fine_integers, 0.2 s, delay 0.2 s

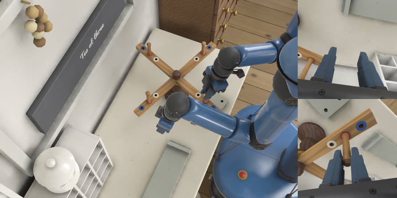R 336 102 878, 21 22 -95, -71 70 0, 17. L 430 294 898, 25 0 -97, 0 100 0, 40. Base. Camera 157 808 2239, 24 -39 -89, -90 -42 -6
33634,10190,87759,-11039,26324,1734,1733,43025,29395,89759,44,28903,11,4044,0,0,0

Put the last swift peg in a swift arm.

33039,8000,88187,-12975,25569,2044,844,43066,29404,89761,44,28907,8,4044,2,9,-2
